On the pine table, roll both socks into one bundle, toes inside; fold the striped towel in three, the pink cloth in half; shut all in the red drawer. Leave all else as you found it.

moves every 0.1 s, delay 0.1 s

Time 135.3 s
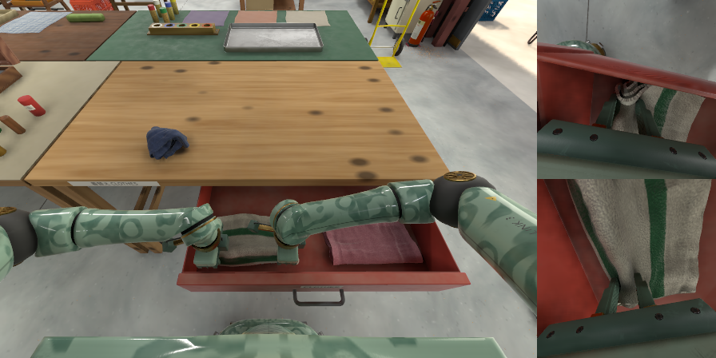C555 R511658296499600500501500600039e579577295 L463656296500600500501500600037e395580280 E500554

R500502502 L499501502
R500502502500500499520 L499501502499500500520
R500502502 L499501502
R500500501500500500500 L499499502
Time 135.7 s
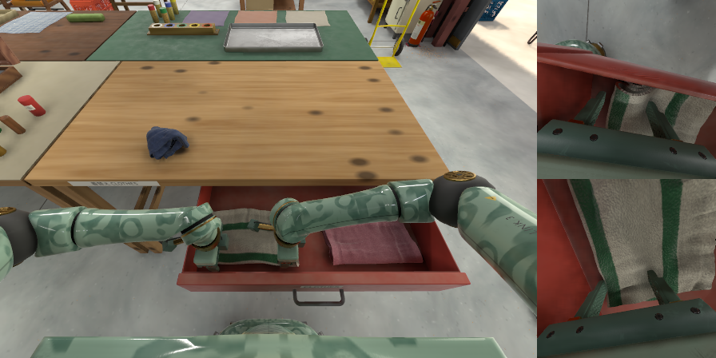C555 R511658297500600500500500600077e579577295 L463656296500600500500500600076e395580280 E500554

R500489501 L500489502
R501476501 L500477502
R500461501 L500461503
R501451501500500500491 L499450503
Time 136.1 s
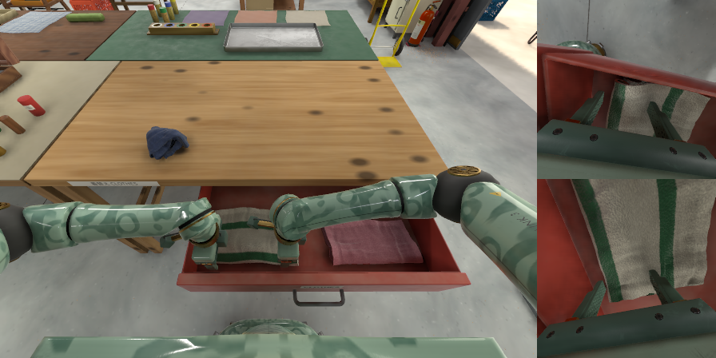C555 R511650297500600500500500600077e581571298 L463648297500600500500500600076e393575282 E500554

R505450502500500503500 L496446505500504501500
R510454503499500506473 L494446509500508501500
R516461503499500509500 L490448513499512500500
R521466503500500512484 L486450517499516500500
